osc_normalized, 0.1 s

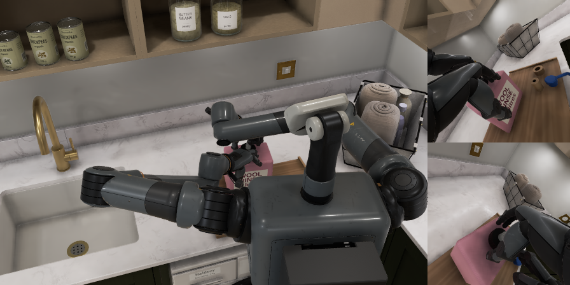R 585 100 1107, 4 0 -100, 51 -86 2, 70, tips 17 5 124, 27 89 125, 6 94 125, -13 42 61. L 473 102 1080, 26 -22 -94, -70 63 -34, 83, tips 17 -3 124, 28 -99 126, 6 -106 125, -13 -40 66. Camera -619 228 2108, 78 -1 -63, -4 -100 -3

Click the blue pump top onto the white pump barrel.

[0.002, -0.002, 0.031, 0.004, -0.060, 0.250, -0.48, 0.000, 0.000, 0.000, 0.000, 0.000, 0.000, 0.000, -0.008, 0.000, 0.000, -0.001, 0.007, -0.039, -0.124, -0.052, 0.064, 0.053, -0.043, -0.58, 0.000, 0.018, -0.001, 0.000, 0.000, 0.000, 0.000, 0.000, 0.000, 0.000, -0.006, 0.003]
